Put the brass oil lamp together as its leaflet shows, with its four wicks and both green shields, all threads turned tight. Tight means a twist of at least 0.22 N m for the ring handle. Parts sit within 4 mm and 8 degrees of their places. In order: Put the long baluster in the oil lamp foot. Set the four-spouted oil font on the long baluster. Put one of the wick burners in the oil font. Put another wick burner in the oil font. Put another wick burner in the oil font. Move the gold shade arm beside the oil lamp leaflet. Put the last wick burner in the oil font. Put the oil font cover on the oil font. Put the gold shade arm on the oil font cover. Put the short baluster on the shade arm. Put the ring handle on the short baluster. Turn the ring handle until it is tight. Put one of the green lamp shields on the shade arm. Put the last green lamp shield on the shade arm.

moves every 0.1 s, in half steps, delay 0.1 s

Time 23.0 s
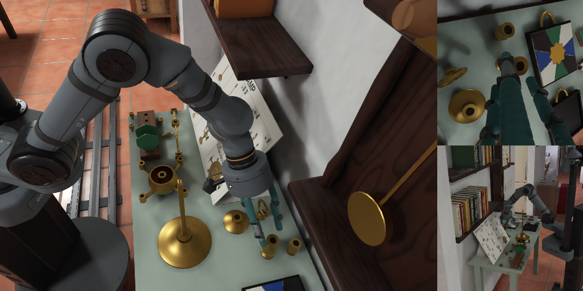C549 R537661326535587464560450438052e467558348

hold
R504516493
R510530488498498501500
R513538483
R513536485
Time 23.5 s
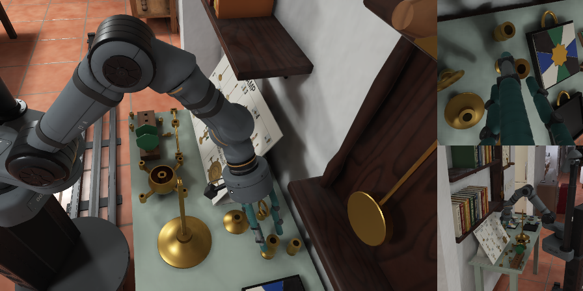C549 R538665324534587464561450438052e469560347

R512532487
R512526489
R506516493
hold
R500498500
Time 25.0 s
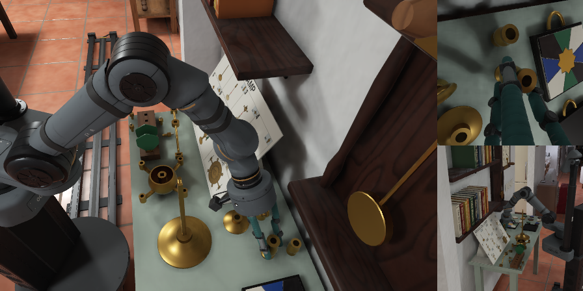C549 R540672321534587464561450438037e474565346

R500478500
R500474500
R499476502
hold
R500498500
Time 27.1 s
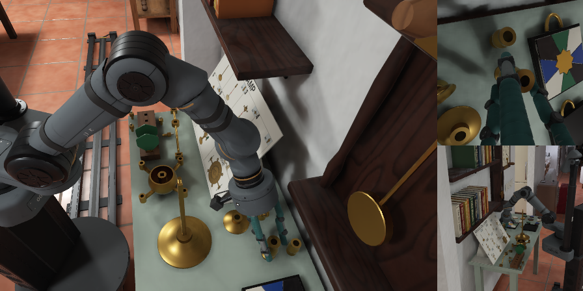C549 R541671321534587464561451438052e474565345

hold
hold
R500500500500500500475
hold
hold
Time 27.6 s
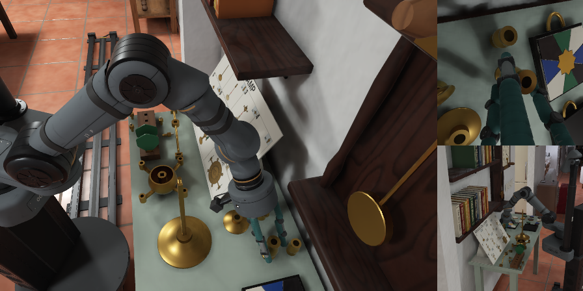C549 R541672321534587464561451438048e474565345

hold
hold
hold
hold
hold
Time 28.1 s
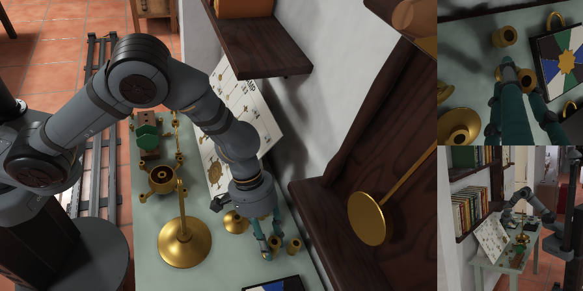C549 R541672321534587464561451438038e474565345

R500494500
R500484500
R500476500
R500474500
R500480500
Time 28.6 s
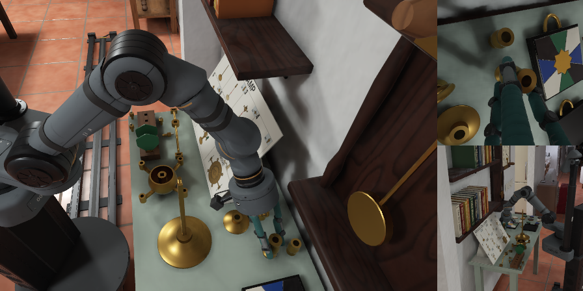C549 R541669321534587465561451438037e473564345

hold
hold
hold
R489484501500504500500
R476466503500508500500
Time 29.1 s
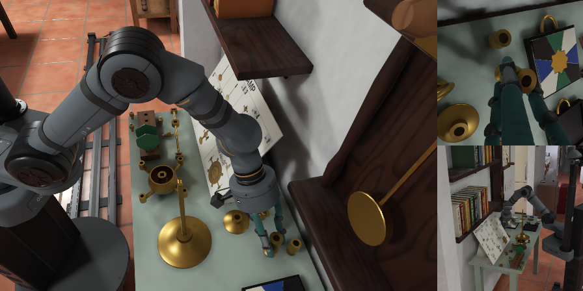C549 R541667321534587464561451438037e472563345

R460444507500512500500
R450430508500514500500
R443418508502516501500
R440414505501516502500
R440412505501518502500
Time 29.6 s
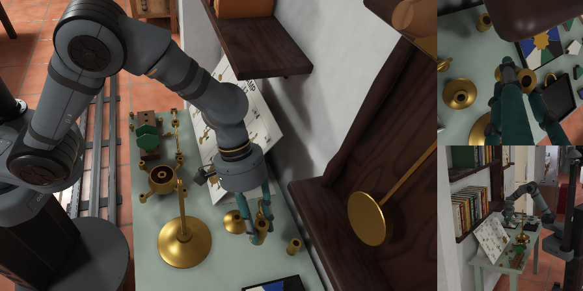C549 R529650322530587461553451430037e460552346

R443410508499518502500
R445408509499516502500
R446406507499518502500
R446406505500518500500
R450406506498518499500
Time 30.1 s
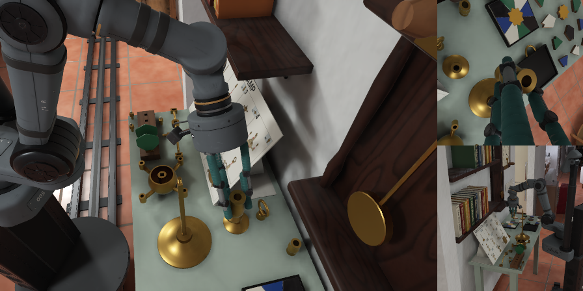C549 R514625324523588458541452423037e442544347

R450406506498520501500
R448406508498522501500
R441410510496522499500
R436420512496522499500
R431446515498516501500
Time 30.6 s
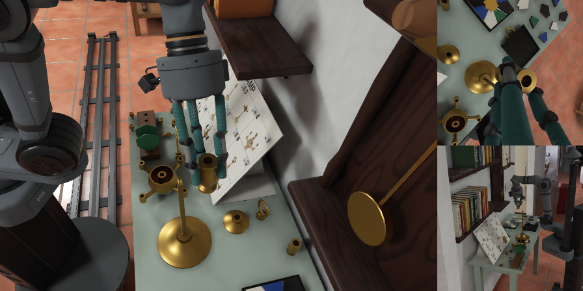C549 R499600326516587453526450417037e430541350

R435478514498510501500
R458506508
R482520503499502502500
R498518501
hold
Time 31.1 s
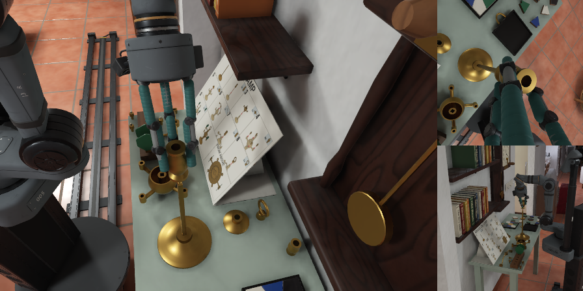C549 R488598328513586451521450416037e421541351

hold
hold
R500508500
R501516498502500501500
R500520500
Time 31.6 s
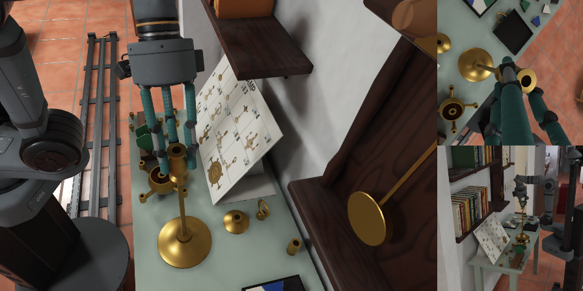C549 R488600328512587451521450416037e421541350

R500522500
R499524502
R499524502
R500526500
R498532499
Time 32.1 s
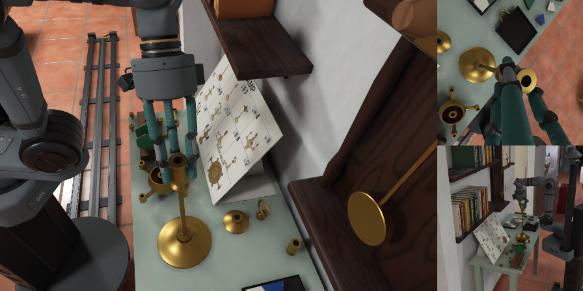C549 R488607328512587452521450416037e421541350

R498548499
R500564500
R500576500
R500582500
R500582500
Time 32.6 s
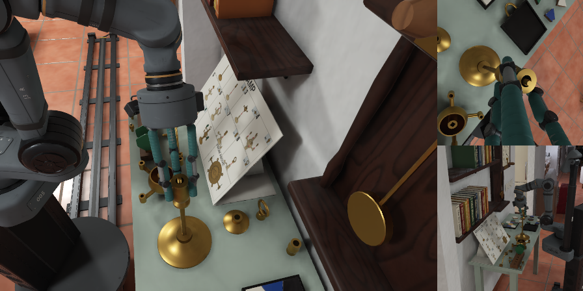C549 R488624328512587452521451416037e424541350

R500582500
R498584499
R500584500
R500580500
R500574500
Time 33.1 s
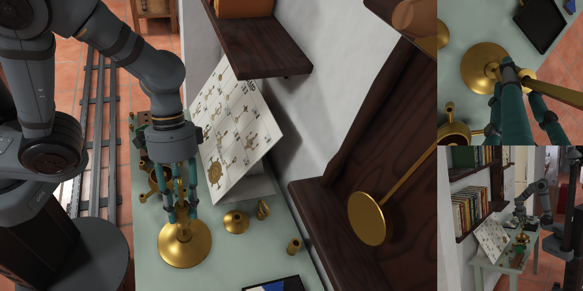C549 R488647328513587453522451416037e435542353

R498558499
R498542499
R498526499
R498514499
R498506499
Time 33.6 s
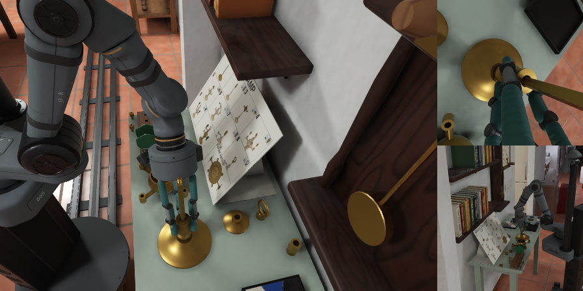C549 R488660329512587453522451415037e447546355

hold
hold
R500500500500500500514
hold
hold
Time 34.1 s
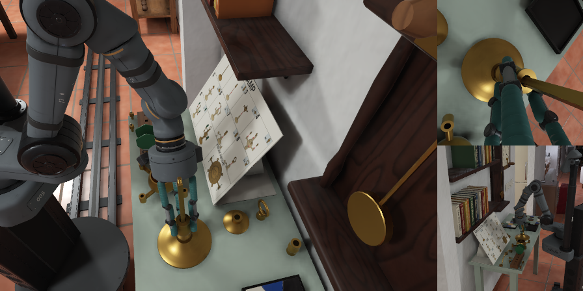C549 R488661329513587453522451415040e448546356

hold
hold
hold
R499498502
R497488512504500501500
R495476526510502501500
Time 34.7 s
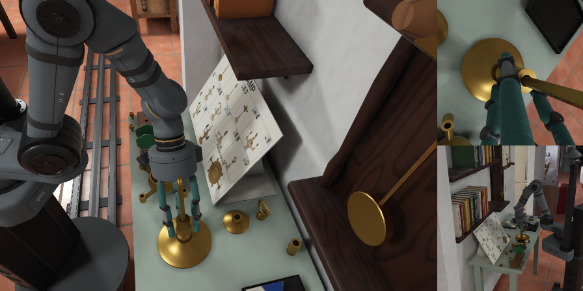C549 R488660329512588453522452415051e448546356

R492468548516502503500
R486468569522502504540
R477480587527504506540
R466494594531504507540
R456504593531504509538
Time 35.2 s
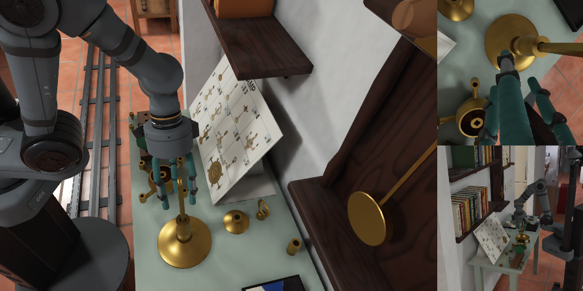C549 R483653346508595470521469407062e437542355

R449510589533504510500
R451514581531502507500
R457516569527502506500
R472520546521504506500
R486522525515502505500
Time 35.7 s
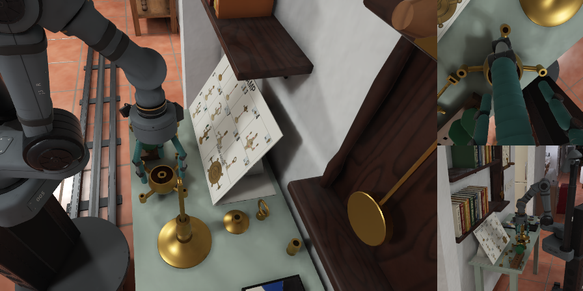C549 R471656367502600495519494402096e430541355

R493516508
R498506501
hold
hold
R500516500501500502500
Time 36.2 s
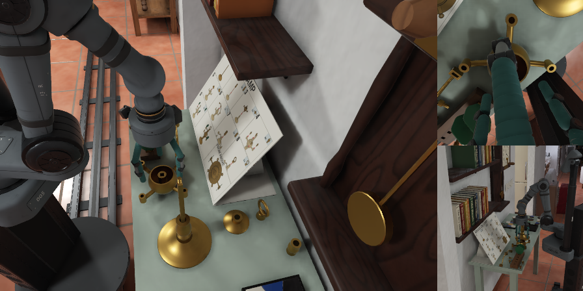C549 R470659369501600499519499402096e432542354

R500530500
R500538500
R500538500500502500500
R500534500
R500526500e527510502
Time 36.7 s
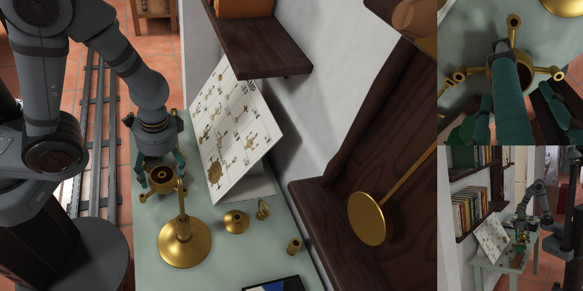C549 R470668369499600500518500402096e440543357

R500514500
hold
hold
R500500500500500500474
hold
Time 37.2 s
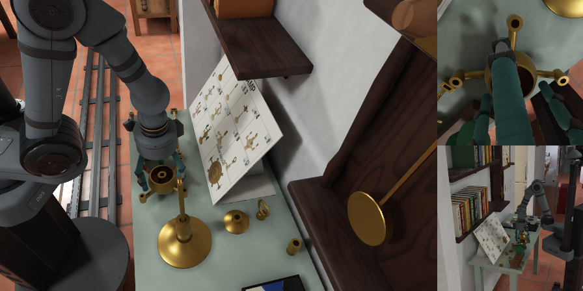C549 R470670369500600500518500402096e443545358

hold
hold
hold
hold
hold
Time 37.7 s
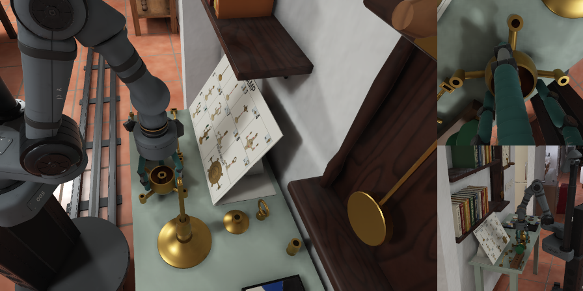C549 R470670369499600500518500402082e443545358

hold
R499498502
R500486500e487498486
R500474500e476494476
R500468500e474492476
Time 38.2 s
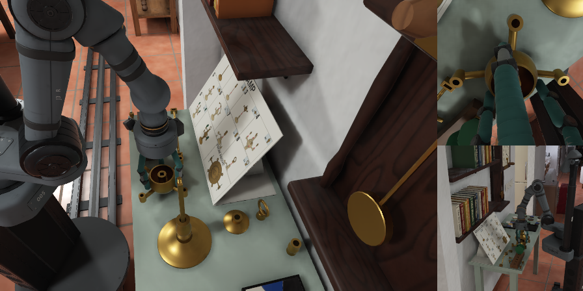C549 R470669369499600499518499402081e443545357

R500470500e477494481
R500480500
hold
hold
hold
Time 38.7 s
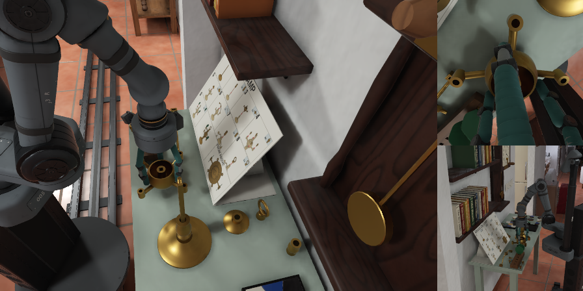C549 R470664369499600500518500402081e438543353

R501482498500498500500
R504460495e474494474
R507436490500498500500e461492463
R509422482502496501500
R516412475
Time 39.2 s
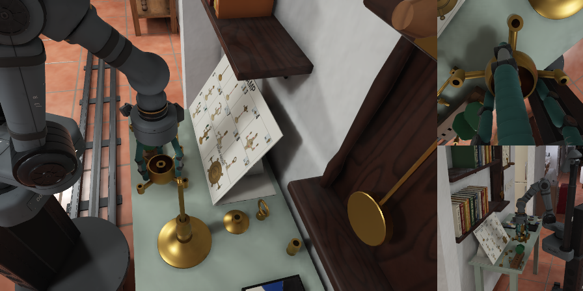C549 R471654367499600500520500402081e433542348

R519406470500498500500
R522404467498496499500
R523406463498496499500
R524408461500496500500
R525408459500496500500
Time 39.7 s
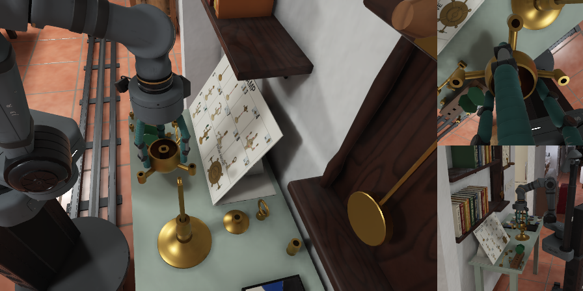C549 R477629358499600500523500403081e423541340

R524410455
R522412452498496499500
R522414446
R523418442501496498500
R524424434501496498500
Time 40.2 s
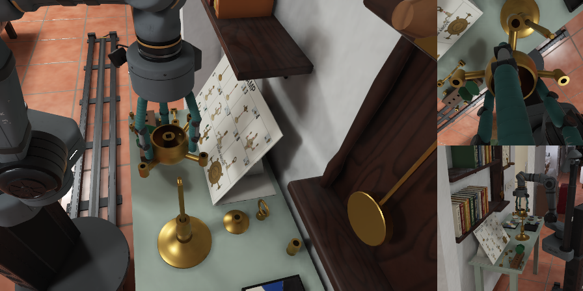C549 R483605345499600500526500403081e425541336

R523434428
R523458430498498499500
R521486437
R512510460
R503520484
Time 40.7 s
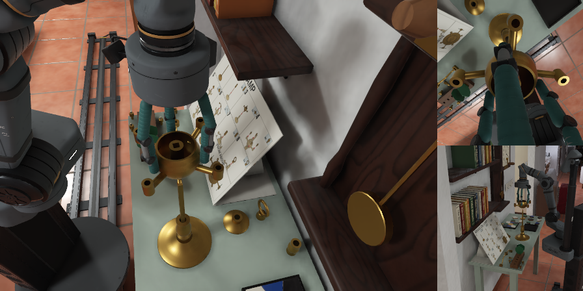C549 R488594328499600500528500404081e434543331

R499514498
R499502502500500500500
hold
hold
R498506499
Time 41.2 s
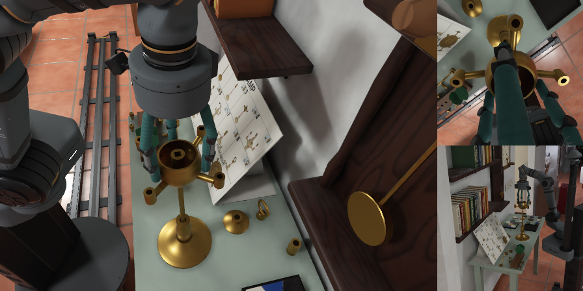C549 R489597327499600500528500404081e433543330

R498514499
R498520499
R500522500
R500522500
R498522499
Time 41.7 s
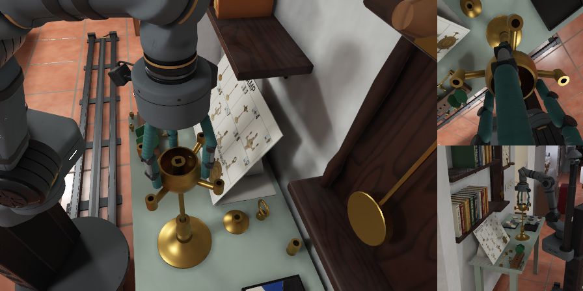C549 R489603327499600500528500404081e432543330

R498524499
R500530500
R500546500
R500562500
R500574500
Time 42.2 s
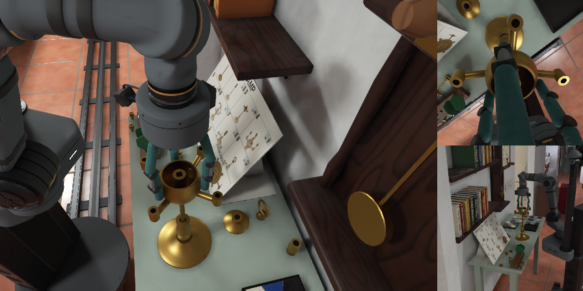C549 R488613327499600500528500404081e430542329

R500578500
R500578500
R500574500
R500558500
R500538500
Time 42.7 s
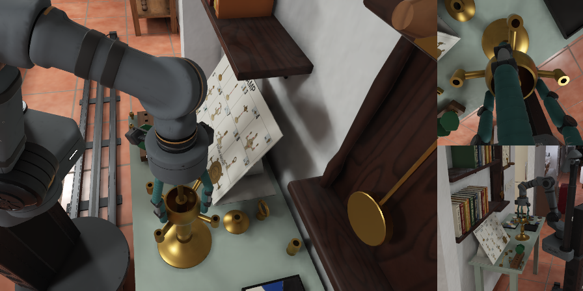C549 R488635327499600500529500404081e432543329

R500522500
R500514500
hold
hold
R500502500500500500515
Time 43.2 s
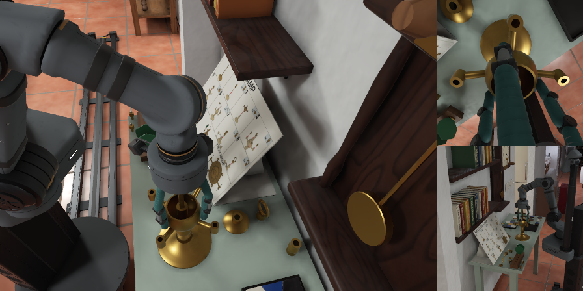C549 R488640327499600500529500404081e434543328

hold
hold
hold
hold
hold
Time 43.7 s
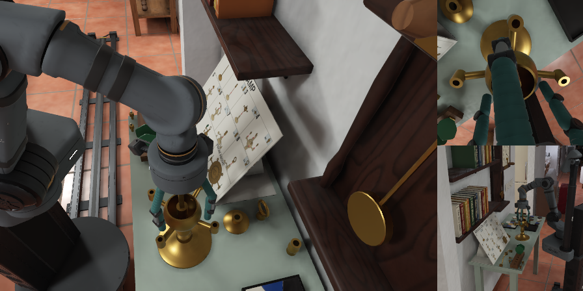C549 R488641327499600500529500404097e434543328

R499496502
R496482505
R493466517500502500500
R483458543500508500500
R473460569500516500460
R464474587500520500460
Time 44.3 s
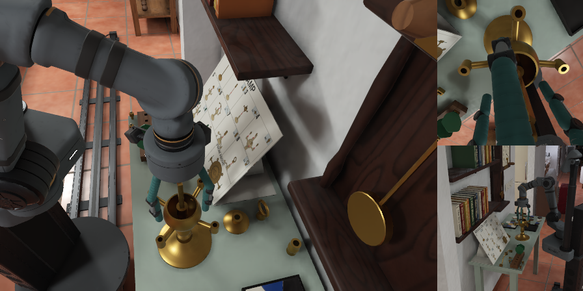C549 R487634331500600500526500403097e430542330

R457488598499522502460
R454500599499520502460
R452508599499520502460
R450516598502520501460
R448520597502520501461
